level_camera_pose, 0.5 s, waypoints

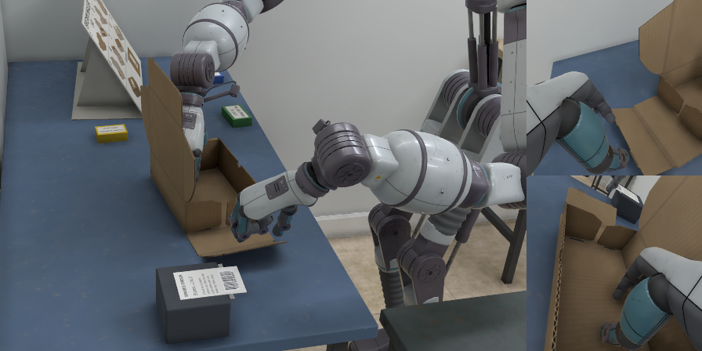R -112 854 1488, 0 100 -1, -10 -1 -99, 27, tips 22 25 152, 22 90 154, 9 54 90. L 40 781 1189, -4 93 37, 96 -6 27, 30, tips 22 -23 153, 22 -94 155, 9 -54 93. Base. Camera 877, 3 49 87, 100 -6 0
R472713622500600499490499401027t500500500i500500500m500500500 L510695547496593537596494527030t500500500i500500500m500500500 B500500500

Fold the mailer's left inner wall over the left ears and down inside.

R472719623501600500490500400027t500500501i500501501 L510705545496593537596493527031i501500500m500499499 B501500500
